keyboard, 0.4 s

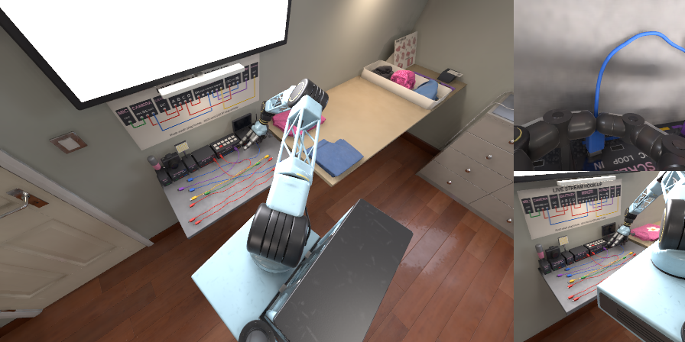R -11 966 941, -30 95 -12, -74 -31 -60, 0, tips 0 -15 157, 30 123 158, 0 6 160, -30 114 166. Base. Camera 994, 0 81 59, 100 0 0

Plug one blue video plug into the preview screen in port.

> d4 f1 s4 j1 B 1 0 0.1
